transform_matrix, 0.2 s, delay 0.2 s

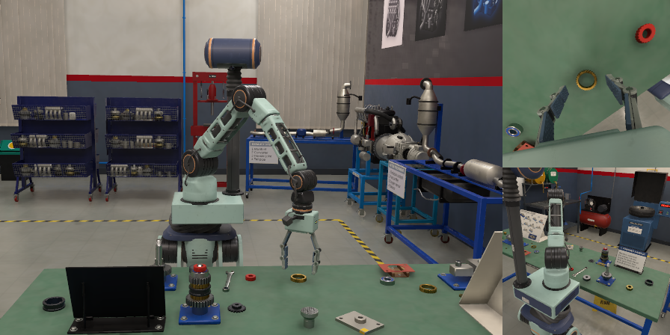R 421 322 48, 0 -1 -100, -49 -87 1, 88. Base. Camera 2015 1 628, -98 10 -16, 10 100 2
matrix: 0.870 -0.493 -0.001 0.421 -0.493 -0.870 -0.012 0.322 0.005 0.011 -1.000 0.048; gripper: 0.088
base: 0.000 0.000 0.000

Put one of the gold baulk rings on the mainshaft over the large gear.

matrix: 0.870 -0.492 0.001 0.421 -0.492 -0.870 -0.008 0.321 0.005 0.006 -1.000 0.045
